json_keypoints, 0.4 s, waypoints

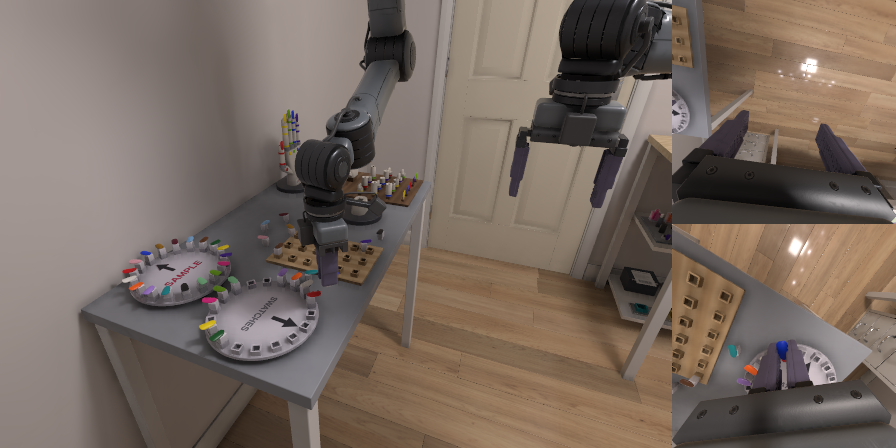R 282 -226 82, 0 0 -100, 76 65 0, 13. L 202 100 265, 0 0 -100, 0 100 0, 94. Base. Camera 772 13 477, -81 -36 -47, -40 92 -2
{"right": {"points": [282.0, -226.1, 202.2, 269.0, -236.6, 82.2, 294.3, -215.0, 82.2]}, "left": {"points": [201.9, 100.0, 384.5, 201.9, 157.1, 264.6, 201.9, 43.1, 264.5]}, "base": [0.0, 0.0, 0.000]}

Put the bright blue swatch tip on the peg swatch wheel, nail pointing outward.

{"right": {"points": [346.8, -234.6, 197.3, 336.4, -235.7, 77.3, 356.5, -234.1, 77.2]}, "left": {"points": [201.8, 100.3, 384.3, 201.8, 157.3, 264.3, 201.8, 43.3, 264.3]}, "base": [-0.2, -0.2, 0.000]}
